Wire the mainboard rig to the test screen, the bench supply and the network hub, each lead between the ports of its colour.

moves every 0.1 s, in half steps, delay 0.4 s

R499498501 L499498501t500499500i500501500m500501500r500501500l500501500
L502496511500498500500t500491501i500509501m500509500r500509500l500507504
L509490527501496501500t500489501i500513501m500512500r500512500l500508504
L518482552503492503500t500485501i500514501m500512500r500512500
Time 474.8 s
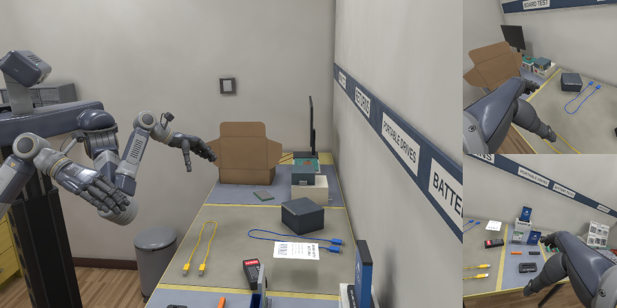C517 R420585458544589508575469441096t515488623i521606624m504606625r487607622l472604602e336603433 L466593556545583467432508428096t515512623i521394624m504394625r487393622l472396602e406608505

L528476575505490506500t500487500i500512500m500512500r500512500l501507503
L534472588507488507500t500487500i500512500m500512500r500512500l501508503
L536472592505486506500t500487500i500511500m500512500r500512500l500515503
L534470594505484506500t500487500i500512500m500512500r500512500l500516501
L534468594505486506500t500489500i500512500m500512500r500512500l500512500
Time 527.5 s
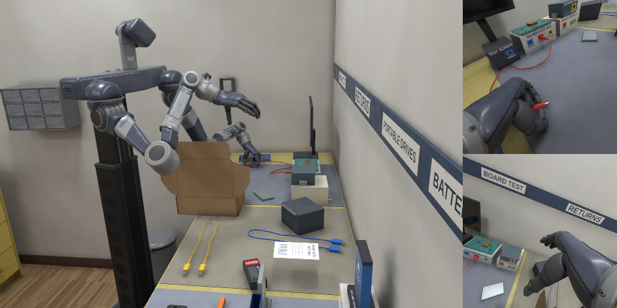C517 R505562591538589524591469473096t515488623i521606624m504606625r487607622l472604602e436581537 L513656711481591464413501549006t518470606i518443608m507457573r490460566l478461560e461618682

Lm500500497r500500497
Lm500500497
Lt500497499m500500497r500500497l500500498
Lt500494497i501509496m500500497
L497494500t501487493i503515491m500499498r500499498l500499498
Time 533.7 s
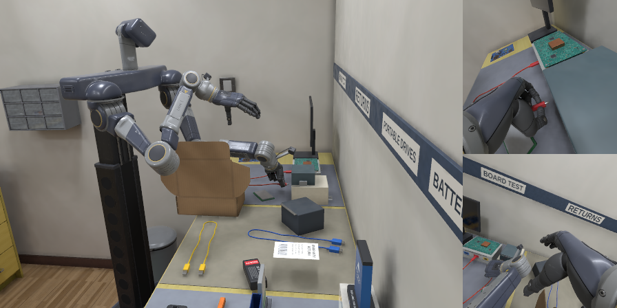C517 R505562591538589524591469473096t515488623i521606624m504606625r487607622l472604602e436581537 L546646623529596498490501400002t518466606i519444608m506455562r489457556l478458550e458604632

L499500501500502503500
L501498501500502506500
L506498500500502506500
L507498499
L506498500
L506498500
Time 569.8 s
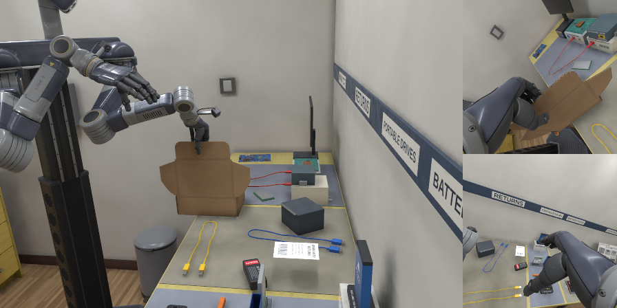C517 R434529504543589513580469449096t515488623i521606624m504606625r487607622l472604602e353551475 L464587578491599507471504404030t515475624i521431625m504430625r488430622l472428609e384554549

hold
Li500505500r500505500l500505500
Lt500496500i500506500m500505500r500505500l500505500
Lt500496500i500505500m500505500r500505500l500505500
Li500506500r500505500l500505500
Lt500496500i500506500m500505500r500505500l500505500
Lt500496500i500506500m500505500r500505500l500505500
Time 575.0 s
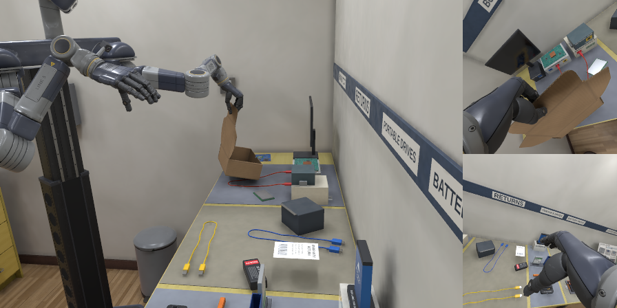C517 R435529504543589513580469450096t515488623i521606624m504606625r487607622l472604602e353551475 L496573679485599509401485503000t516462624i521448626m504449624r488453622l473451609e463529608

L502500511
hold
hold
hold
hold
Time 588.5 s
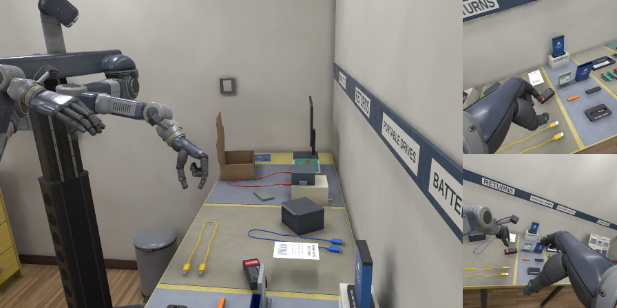C517 R403544482543589513580469449096t515488623i521606624m504606625r487607622l472604602e326576475 L466588492494591460401500514016t515475624i515431625m506457574r490460566l478461560e370531543

R498536504e501538499 L498536504e503538500
R500538503e501540499 L498538504e503540500
R500540503e500542500 L500542503e504544499
R500538503e500540500 L500540503e504542499
R501540504e501542501 L500538503e504542499
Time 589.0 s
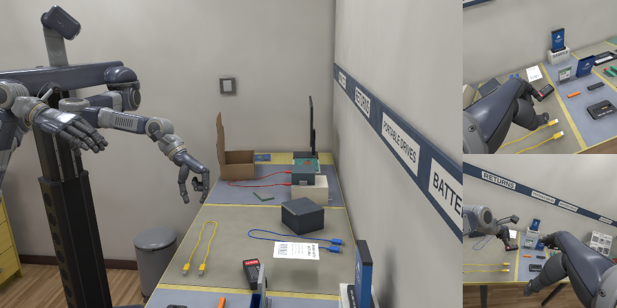C517 R403556482543589513580469449096t515488623i521606624m504606625r487607622l472604602e326589475 L466600492495591459401500514016t515475624i515431625m506457574r490460566l478461560e370544543

R500540506e501542501 L498538504e503542500
R498536504e501538499 L498536504e503540500
R500538503e500540500 L500540503e504542499
R500540503e499542501 L500540503e504542499
R500538503e500540500 L500538503e504540499
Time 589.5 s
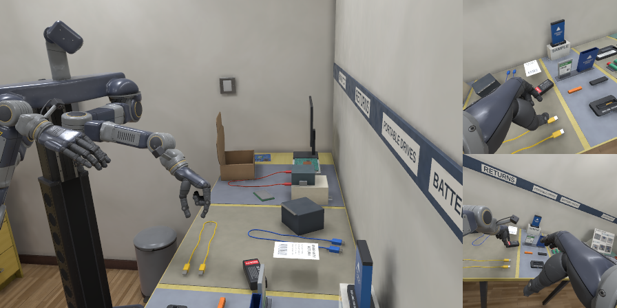C517 R403567482543589513580469449096t515488623i521606624m504606625r487607622l472604602e326598475 L466611492495591459401500514016t515475624i515431625m506457574r490460566l478461560e370554543

R498536504e501538499 L500536503e503540500
R498536504e501540499 L500538503e504542499
R500538503e500540500 L500538503e503542500
R500538503e500540500 L500536503e503540500
R500532503e502534496 L498532504e503536500
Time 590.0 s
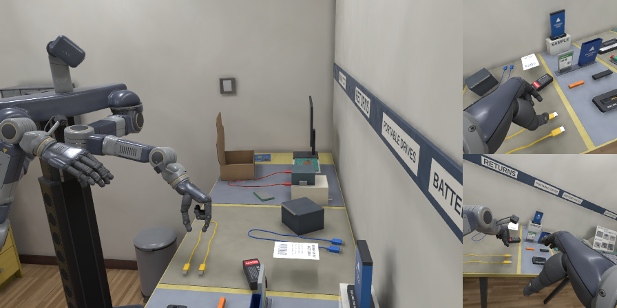C517 R403578482543589513580469449096t515488623i521606624m504606625r487607622l472604602e326609475 L466622492495591459401500514016t515475624i515431625m506457574r490460566l478461560e370565543

R500522506e505524493 L498522504e503530500
R500514506e504516496 L500514503e503520500
R500504503
hold
hold
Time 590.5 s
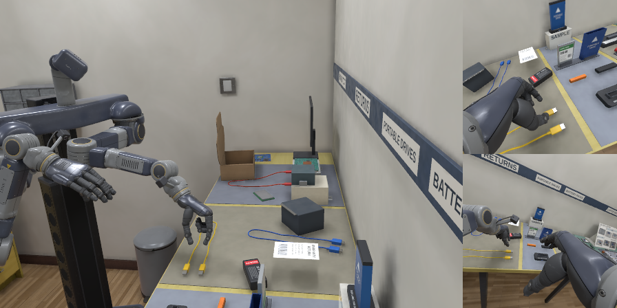C517 R403589482543589513580469449096t515488623i521606624m504606625r487607622l472604602e327621474 L466633492494591459401500514016t515475624i515431625m506457574r490460566l478461560e370577543

hold
L500506503
L501512501
L501520499500498500500
L503528497500496500500
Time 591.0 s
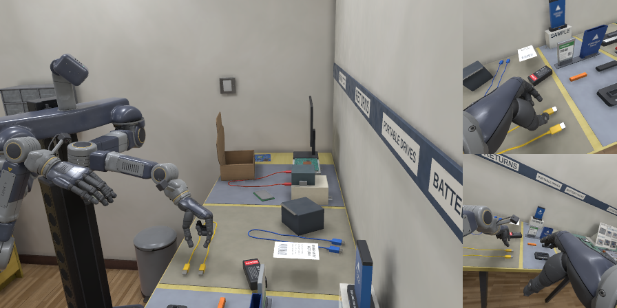C517 R403590482543589513580469449096t515488623i521606624m504606625r487607622l472604602e327622473 L466634492495591459401500514016t515475624i515431625m506457574r490460566l478461560e370578543

L504532496500496500500
L503532494
L503532494500498500500
L503532497500496500500
L503532500e510514499
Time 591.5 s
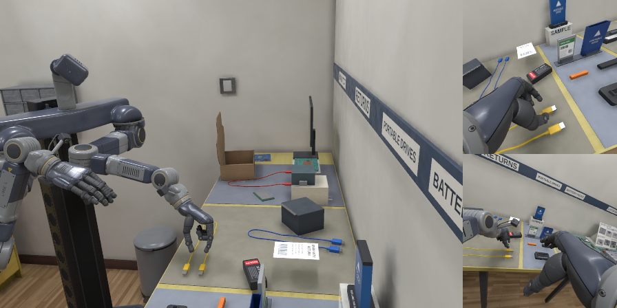C517 R403590482543589513580469449096t515488623i521606624m504606625r487607622l472604602e327622473 L467640491495591460401500512016t515475624i515431625m506457574r490460566l478461560e371582542

L500530500
L501522501
L500514503
hold
hold
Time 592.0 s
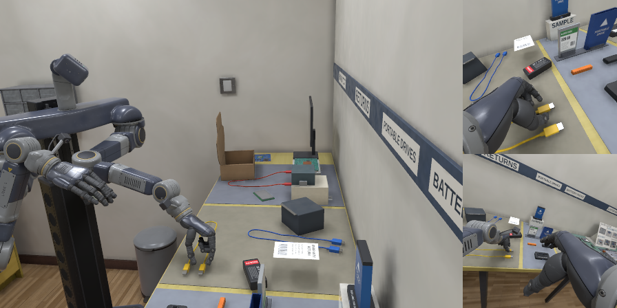C517 R403590482543589513580469449096t515488623i521606624m504606625r487607622l472604602e327622473 L467649489496591460400500510016t515475624i515431625m506457574r490460566l478461560e373587542

hold
hold
L500500503
L500502503
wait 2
Lt500495500i500505500
hold
Li500505500
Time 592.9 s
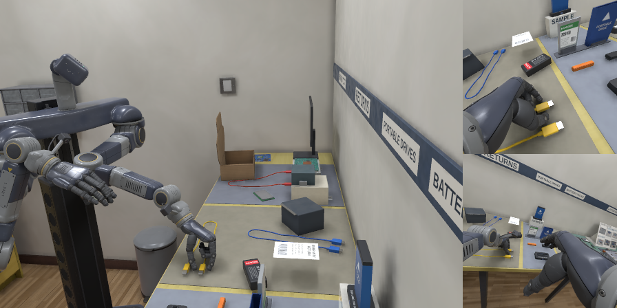C517 R403590482543589513580469449096t515488623i521606624m504606625r487607622l472604602e327622473 L468652489496591460400500510016t515475624i515431625m506457574r490460566l478461560e373588542

Lt499495500i500506500
Lt499495500i500505500
Lt499495500i500506500
Lt500493500i501506500
Lt500492499i501506500
Lt500491499i501506500
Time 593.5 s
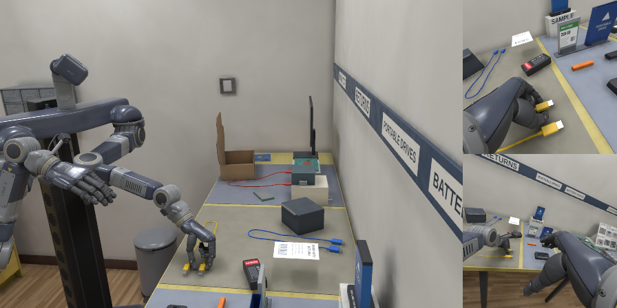C517 R402590482543589513580469449096t515488623i521606624m504606625r487607622l472604602e327622473 L467652489496591460401500510011t516473625i515437626m506457574r490460566l478461560e373588542

Lt500493498i501504498
Lt500489497i501508497m500500498r500499498l501500498
Lt500485495i502511495m500500497r500500497
Lm500500497l501500497
Li502511496m500500497r500500497l501500497
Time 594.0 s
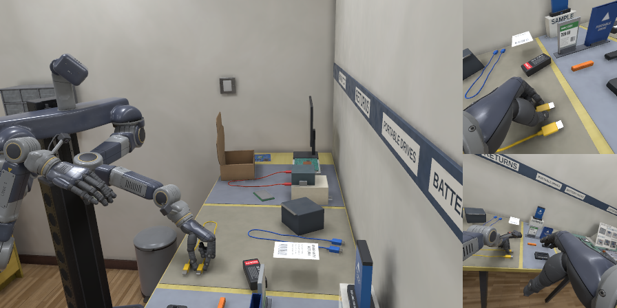C517 R403590482543589513580469449096t515488623i521606624m504606625r487607622l472604602e327622473 L467651489496591460401500510006t516471626i516443627m506457574r490460566l478461560e373588542

Lt500486496m500500497r500500497
Lm500500497r500500497l501500498
Lm500500497r500500497l500500498
L501500504t501477492i503520491m500500497l500500498
L501496504t503465485i506532483m500500497r500499498l500499498
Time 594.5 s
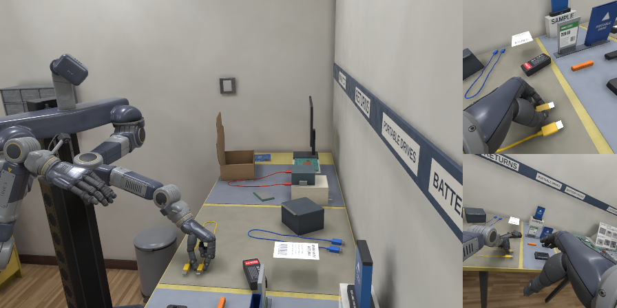C517 R403590482543589513580469449096t515488623i521606624m504606625r487607622l472604602e327622473 L467652489496591460401500510004t516469625i517444626m506456570r490460563l479461556e373588542

L501484501t504459480i506537477m500500497r500499498
L500468503t505467486i503532483l500499498
L502452509500498500500t507475491i503524489m500500497r499499497
L508438517500494500500t508480494i503519492m500499498l500499498e496466498
L518428532500486500500e500460497
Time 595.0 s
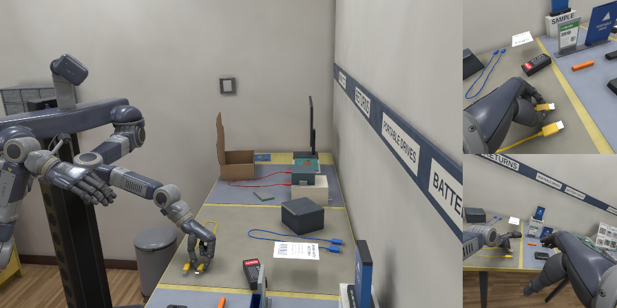C517 R403590482543589513580469449096t515488623i521606624m504606625r487607622l472604602e327622473 L468651489496591460400500510002t513468624i519444626m506456566r491460559l479460553e373588542

L533426551500478500500r500498499l500499499
L541426563500474500500
L544428566500472500500
L542430567500472500500t502479493e521472497
L542432567500472500500e524470497
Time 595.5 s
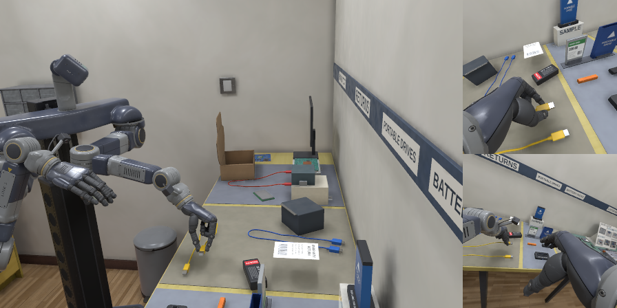C517 R403590482543589513580469449096t515488623i521606624m504606625r487607622l472604602e327622473 L472634495500591460400500500004t516469625i517444626m506455563r490458556l478459551e372579542

L542438573500472500500e524478497
L540452582500472500500e527482497
L538466592500474500500
L537478596500476500500
L535486598500476500500e533494497
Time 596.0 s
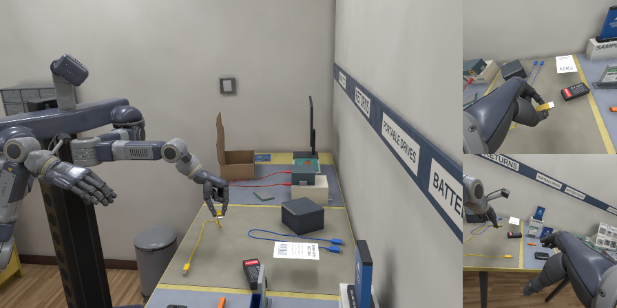C517 R403590482543589513580469449096t515488623i521606624m504606625r487607622l472604602e327622473 L484615514511591461404500473004t516469625i517444626m506455563r490457556l478458551e376572542

L534492599500476500500e533496497
L534494599500476500500e538498497
L534496599500476500500e543496499
L532496601500476500500e547496501
L532496601500476500500e554498502
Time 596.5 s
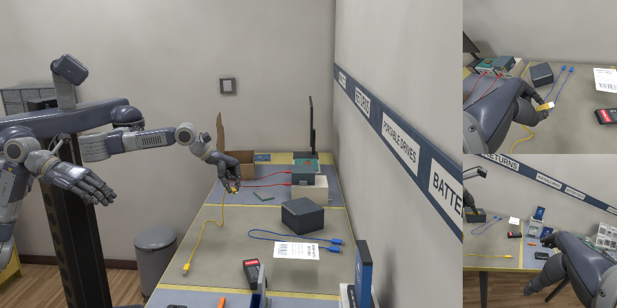C517 R403590482543589513580469449096t515488623i521606624m504606625r487607622l472604602e327622473 L494609537519591464412499453004t516469625i517444626m506455563r490457556l478458551e382569541

L532496601500476500500e555498504
L532500601501476499500e558500507
L532504601501476499500e559504508
L532508601500476500500e566506513
L532514598500476500500e566508516
